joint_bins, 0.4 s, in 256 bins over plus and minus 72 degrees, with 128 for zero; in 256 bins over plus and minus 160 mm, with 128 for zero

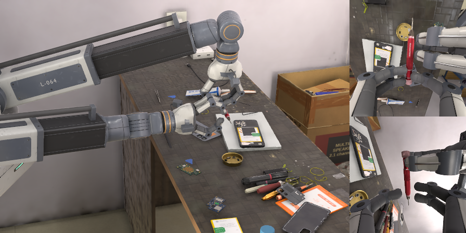R joints -45 83 146 62 14 -50, 654 357 146, 85 53 1, 10 -16 98, 21, tips 0 -19 129, 12 20 130, -12 19 130. L joints 19 106 243 -10 -108 11, 632 407 153, -9 14 -99, -85 -53 0, 6, tips 0 14 129, 12 -9 130, -12 -10 130. Torso joints 440. Camera 944 -1046 875, -26 85 -46, 95 30 1

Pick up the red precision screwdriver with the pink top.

128 128 135 131 127 126 44 128 127 129 128 127 128 128 128 129 128 128 128 128 128 128 0 128 128 128 128 128 128 128 128 128 128
